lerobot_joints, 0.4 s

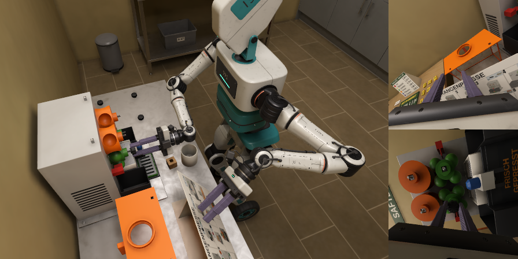R joints 57 -1 -93 83 -33 -86 28, 603 83 255, 100 1 0, -1 38 -93, 33. L joints 100 116 -94 138 48 -51 -164, 435 494 348, 84 23 -50, -6 -86 -50, 52. Torso joints 361. Base. Camera 598 834 1190, -23 -62 -75, -94 34 0
{"right_j1.pos": 57.2, "right_j2.pos": -0.9, "right_j3.pos": -92.9, "right_j4.pos": 83.0, "right_j5.pos": -32.7, "right_j6.pos": -85.8, "right_j7.pos": 28.0, "right_grip.pos": 26, "left_j1.pos": 99.9, "left_j2.pos": 115.7, "left_j3.pos": -94.1, "left_j4.pos": 137.8, "left_j5.pos": 47.8, "left_j6.pos": -51.2, "left_j7.pos": -164.1, "left_grip.pos": 41, "t1.pos": 360.8, "forward.pos": 0.0, "left.pos": 0.0, "turn_left.pos": 0.0}

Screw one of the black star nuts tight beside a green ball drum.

{"right_j1.pos": 57.3, "right_j2.pos": -0.8, "right_j3.pos": -92.7, "right_j4.pos": 82.5, "right_j5.pos": -32.7, "right_j6.pos": -85.0, "right_j7.pos": 28.3, "right_grip.pos": 0, "left_j1.pos": 99.9, "left_j2.pos": 115.6, "left_j3.pos": -94.1, "left_j4.pos": 137.8, "left_j5.pos": 47.8, "left_j6.pos": -51.3, "left_j7.pos": -164.0, "left_grip.pos": 41, "t1.pos": 360.9, "forward.pos": -0.2, "left.pos": 0.0, "turn_left.pos": 0.0}
